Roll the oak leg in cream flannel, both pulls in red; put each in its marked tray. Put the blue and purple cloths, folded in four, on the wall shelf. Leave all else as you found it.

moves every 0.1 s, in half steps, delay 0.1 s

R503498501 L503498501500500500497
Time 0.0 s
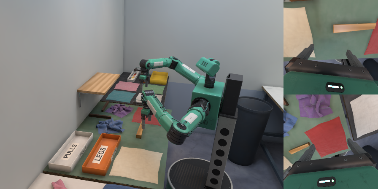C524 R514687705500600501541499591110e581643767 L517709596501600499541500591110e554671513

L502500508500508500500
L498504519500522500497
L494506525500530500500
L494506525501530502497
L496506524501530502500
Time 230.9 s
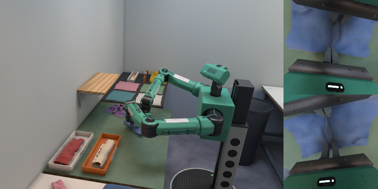C524 R513741643490599494448500586010e559659726 L493741630511599506551500414002e519679539

R502482499 L503482501
R502480499 L503480501
R502478499 L500478500
R503478501 L500478500
R503478501 L502476499
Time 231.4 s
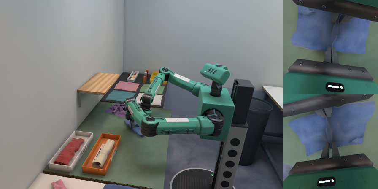C524 R513736643490599494448500586010e559657726 L493736630511599506551500414002e519677539

R502474499500500500497 L502474499
R502470499 L502472499e500484504
R503468501 L502468499e501478506
R503466501e506484499 L502464499
R503464501 L503464501
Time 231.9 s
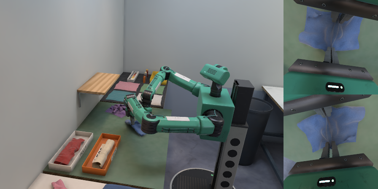C524 R513728643490599494448500586009e561654727 L493728630511599506551500414002e519672539

R502462499 L502462499
R503464501 L502464499
R503462501 L500462500500498500500
R503462501500494500500 L502460499500494500500
R504460503500488500500 L504460500500488500500
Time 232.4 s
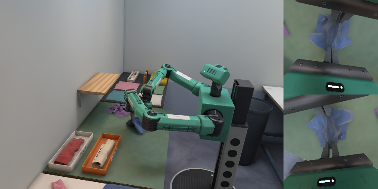C524 R514717643490599493446500584009e563649727 L493717630511599507554500416002e519667539

R505460506500486500500 L508462498500486500500
R504460507500486500500e510486506 L510460497500486500500
R504460509500486500500 L511458499500486500500
R505460511500486500500 L513458498500486500500
R506458513500486500500 L514458497500486500500
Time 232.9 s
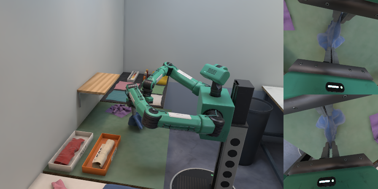C524 R514707645491599492436500577009e566646730 L495707630510599508564500423002e520662538

R506460513500486500500 L514460497500486500500
R505476506 L510476497
hold
R500498500 L500498500
L500498500
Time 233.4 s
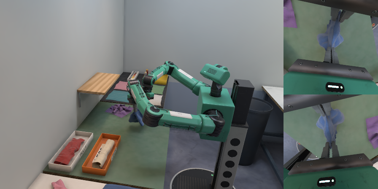C524 R514702647492599492431500573009e567645731 L497702630509599509569500427002e521660538

hold
hold
hold
hold
hold
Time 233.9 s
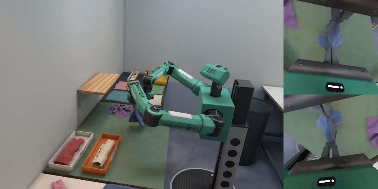C524 R515702647492599492431500573009e567645731 L497702630509599509569500427002e521660538

hold
hold
hold
hold
hold
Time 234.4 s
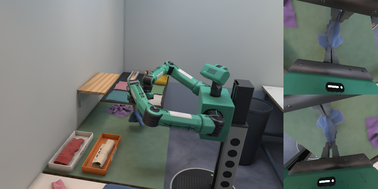C524 R515702647492599492431500573009e567645731 L497702630509599509569500427002e521660538

hold
hold
hold
hold
hold
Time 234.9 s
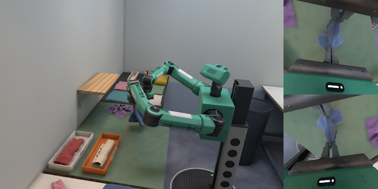C524 R515702647492599492431500573009e567645731 L497702630509599509569500427002e521660538

hold
hold
hold
hold
Le501494502
R502490499e499490498 L502490499
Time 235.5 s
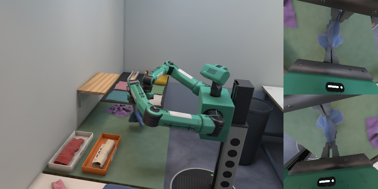C524 R514702647492599492431500573009e567644731 L497702630509599509569500427002e521659538

R502480499e499480498 L502480499e499482503
R504470500e499472498 L504470498e499474503
R504462500e499466498 L502462499e500466504
R502452499e499462498 L502452499e500462504
R502448499e499462498 L502450499e498460505
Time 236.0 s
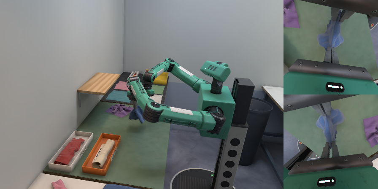C524 R514692647492599492431500573009e568635731 L497691630509599509569500427002e521650538

R503454501e497464499 L502456499e498462505
R503460501e497464499 L503460501e498464505
R502462499e497464499 L503460501e497464504
R502458499e497462499 L502458499e499462503
R504456498e497462499 L504456498e499460503
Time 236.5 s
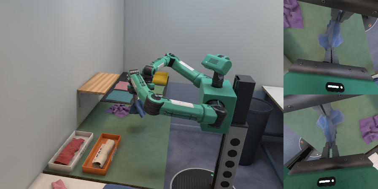C524 R514680647492599492431500573009e568624731 L497680630509599509569500427002e521639538

R504456498e497462499 L504456498e499460503
R502456499e497462499 L502456499e500460504
R503460501e497464499 L502460499e498464505
R503460501e497464499 L502460499e498464505
R502458499e497462499 L502458499e497462504
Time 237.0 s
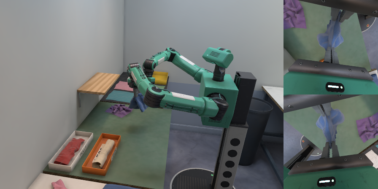C524 R515670647492599492431500573009e568613731 L497670630509599509569500427002e521628538

R502456499e496460497 L502456499e500460504
R504458498e497462499 L502458499e500462504
R503460501e497464499 L502460499e498464505
R503458501e497464499 L502458499e498464505
R502458499e497464499 L502458499e500462504
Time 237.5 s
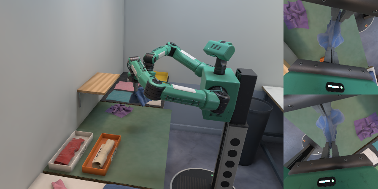C524 R514659647492599492431500573009e568601731 L497658630509599509569500427002e521616538

R502462499e496466497 L504462498e499464503
R504470500e496468500 L504470498e497468504
R504480500e496476500 L502480499e497478504
L503490501
hold
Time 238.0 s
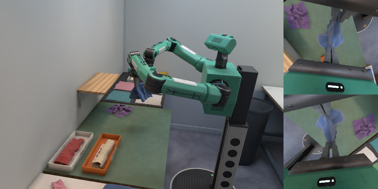C524 R515652647492599491431500573009e568594731 L497652630509599509569500427002e521609537

hold
L502496499
R502496499
R500494500501498502500 L502494499501498502500
R487484506506490508500 L494484501504490509500
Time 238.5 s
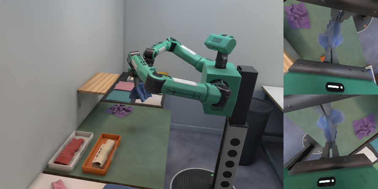C524 R514652647491599492430499571009e568594731 L497651630508599509570501428002e521609537

R472472511512484516500 L485474501510482515500
R466468512514480520500 L482468500513480518500
R465468511512480521500 L480468501514480520500
R463470511512480521500 L478470504514480520500
R461470515514480520500 L474470506512480519500
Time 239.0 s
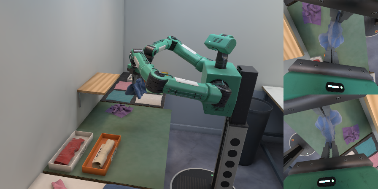C524 R505644650475597500421479557009e568590729 L491644631489597520579521443002e523605532

R459472516513480518500e500488491 L471472505512480519500
R458474514512480519500e501488493 L471474505514478520500
R457478512512480521500 L470478503514478520500
R455480513514480520500 L469478504512480519500
R453482514510486520500 L467482505510486520500e503492501
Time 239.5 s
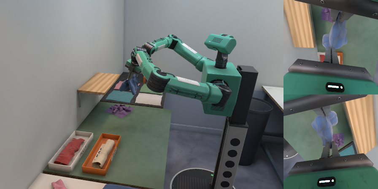C524 R492638654458590506417459537009e569587728 L482638632468591527583541463002e525603529

R454482516508492521500 L465484506508492521500e503492501
R452482515506494522500 L463484507507494519500
R451482513505494520500 L461482506507494519500
R449486514505496520500e493504495 L459484507505494520500
R447486515505496520497e492504493 L457486508505494520500
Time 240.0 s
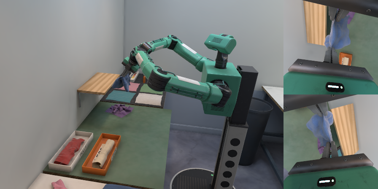C524 R477634658441581507424442529005e568588727 L471634634450581530576558471002e525601529

R447484515505494520500e492506493 L453484510505494520500
R446484513507494519500 L452484510505494520500
R444484514508496521505 L450484511506494522500
R443486515506496522500 L447486510508494521500
R440486514506494522500 L444486512507494519500
